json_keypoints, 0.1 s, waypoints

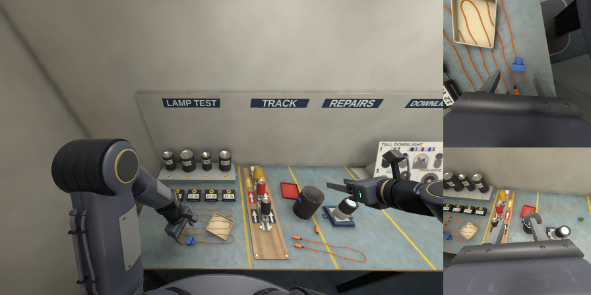R 359 -382 382, 72 15 -67, 21 -98 0, 55. L 326 155 78, -9 -17 -98, -93 37 2, 72. Base. Camera 57 0 774, 78 0 -63, 0 -100 0
{"right": {"points": [272.6, -400.0, 463.1, 351.8, -345.5, 382.1, 367.1, -418.6, 382.4]}, "left": {"points": [336.3, 176.1, 196.1, 282.8, 172.2, 79.2, 368.6, 138.1, 77.6]}, "base": [0.0, 0.0, 0.000]}

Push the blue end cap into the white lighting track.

{"right": {"points": [273.1, -401.1, 462.5, 352.1, -346.1, 381.7, 367.9, -419.1, 382.1]}, "left": {"points": [330.0, 179.4, 184.4, 279.3, 177.5, 66.3, 364.9, 142.7, 66.2]}, "base": [0.2, 0.0, 0.000]}
